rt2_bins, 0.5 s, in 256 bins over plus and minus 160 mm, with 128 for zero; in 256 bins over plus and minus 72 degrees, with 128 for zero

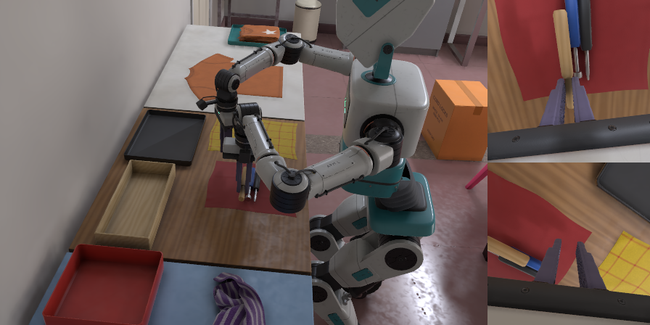R 509 42 68, -1 0 -100, 46 -89 0, 27. L 419 200 54, 1 0 -100, -99 -12 -1, 13. Base. Camera 247 1343 964, 12 -81 -58, -98 -19 5

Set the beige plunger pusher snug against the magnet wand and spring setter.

0 154 115 130 128 128 92 201 110 99 125 128 128 129 255 128 128 128
